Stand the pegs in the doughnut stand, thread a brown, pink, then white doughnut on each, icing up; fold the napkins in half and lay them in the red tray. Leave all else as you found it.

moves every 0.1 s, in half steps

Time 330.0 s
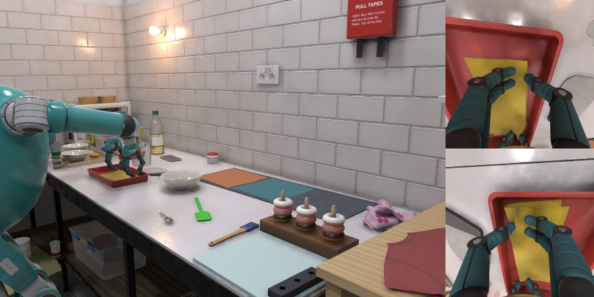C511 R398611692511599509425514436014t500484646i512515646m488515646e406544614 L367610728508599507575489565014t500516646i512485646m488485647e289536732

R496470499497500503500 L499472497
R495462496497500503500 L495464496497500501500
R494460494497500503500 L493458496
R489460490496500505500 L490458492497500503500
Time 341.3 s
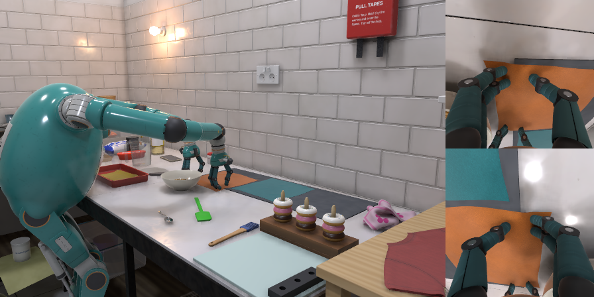C511 R499616655508599506425510435031t500476646i512524647m488525647e457545588 L468614694514599498575490566032t500524646i512472647m488477646e398545738

Rm500500501 Li500493502
Ri500500501m500499500 Li500494502
R500504500 Li500495502
R502498501i500500499 L500502500i500496502
R502490501i500500499m500499500 L502496501i500497502
R505480504 L505486504i500498501
R508476507499500502500i500499500 L509478505498500499500
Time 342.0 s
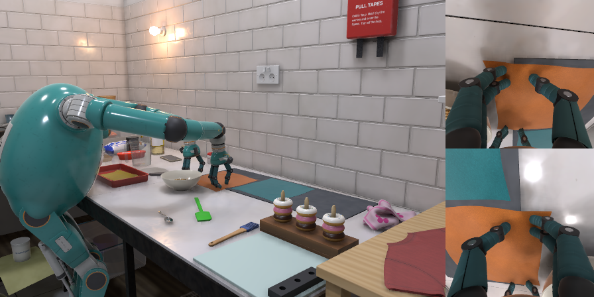C511 R499614655508599506425510435030t500476646i512524646m488524647e457545588 L468613695514599498575490566033t500524646i512470649m488477646e398544738

R513480511496500505500m500499500 L516480510497500503500i500505498
R518488515496500507500 L521488513496500507500i500506498
R521492518496500507500 L523492514496500507500i500506498
R520494515496500505500 L521492513496500505500
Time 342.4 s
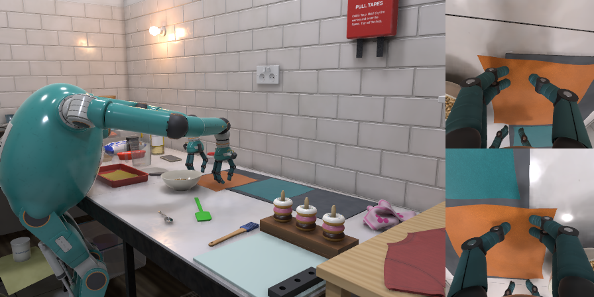C511 R503611658504600504425505435030t500476646i512523646m488523647e458543595 L472610697511599495575495566031t500524646i512475647m488477646e400542735

R510496508497500503500 L512496508497500503500
R503500503
hold
hold
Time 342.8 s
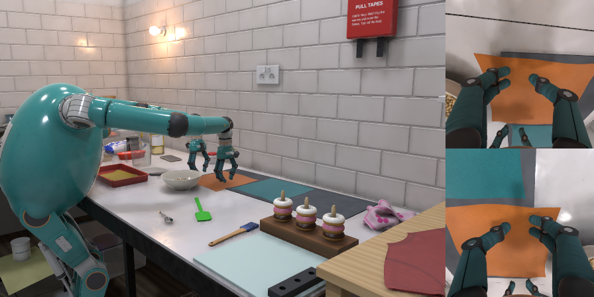C511 R504610659502600502425503434030t500476646i512523646m488523647e458543599 L473609698509599494575497566030t500524646i512477647m488477646e401542734

R505502504497500501500t500496500i500504500m500504500 L505502504499500502500t500504500i500496500m500496500
R510504508496500505500t500488500i500512500m500512500 L512504508496502505500t500513500i500488500m500487500
R513506511496500505500t500480500i500520500m500520500 L516502510494502504500t500520500i500480500m500480500
R514506509494500504500t500475500i500525500m500525500 L516504510494500504500t500525500i500475500m500475500
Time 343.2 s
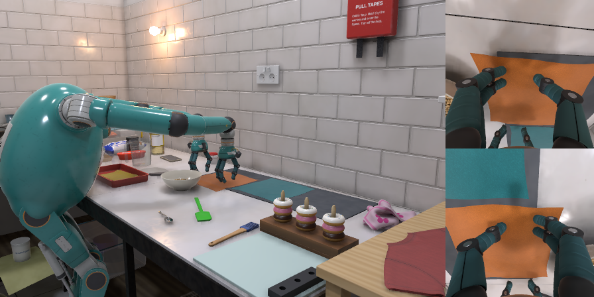C511 R506611661500600500424500434051t500465646i512533647m488533647e457543605 L475610699506599491576501565052t500535646i512466647m488466647e402542731

R511506510494500506500t500481500i500520500m500520500e493486552 L516504510496500505500t500519500i500480500m500481500
R509504510m500512499e496478549 L515504507496500505500
R509500505497500501500e496484530 L511502506496500505500
R504500501e498494512 L509502505
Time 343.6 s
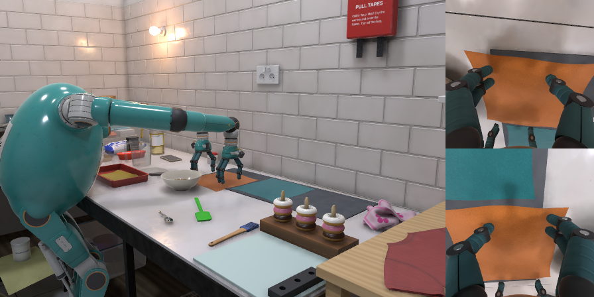C511 R508611662497600497425496435088t500447646i512552647m488552647e456539614 L478610701502599488576506565089t500554646i512447647m488448647e404542723

Re501500503
hold
hold
R499502502500502500500 L499502502
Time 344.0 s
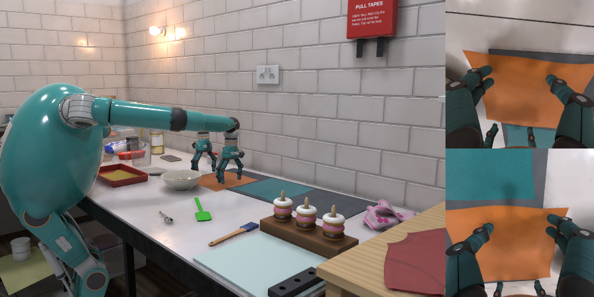C511 R508611662497600497425495435089t500446646i512553647m488553646e456539614 L479611701502599488576506565090t500554646i512447647m488448647e405542722

R501506503500504500500 L500506500
R501508503499506502500 L500508500
R501508503499506502500 L500508500
R501508504500506500500 L500508500
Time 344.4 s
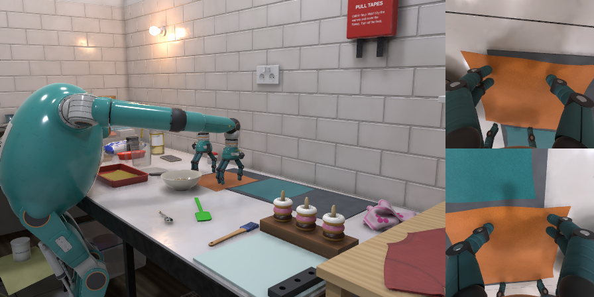C511 R508613663496600497422495437089t500446646i512553647m488553646e455540617 L479612701502599488576506565090t500554646i512447647m488448647e405543722

R501508504500506500500 L500508500
R501508503 L500506500
R501506504500504500500 L500506500
R499506504500506500500 L500508500
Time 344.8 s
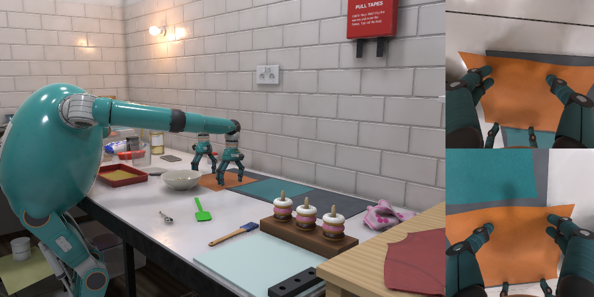C511 R508614664496600497420495440089t500446646i512553647m488553646e455541619 L479613701502599488576506565090t500554646i512447647m488448647e405543721

R499508502499506502500 L500508500
R501508503499506502500 L500506500
R501506504500504500500 L500504500
R501506503500504500500 L500504500
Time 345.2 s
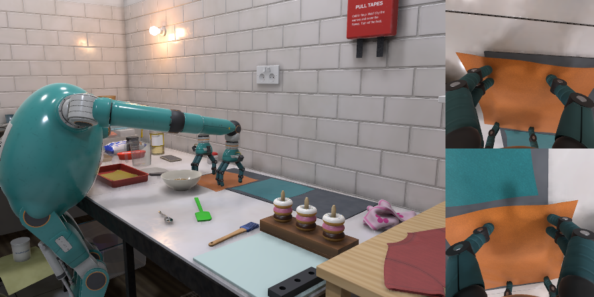C511 R508615664495600497418494444088t500447646i512553647m488553646e454542621 L479614701502599488576506565090t500554646i512447647m488448647e405544720

R499508502t500498499 L500506500
hold
R500506500
Rt500497500
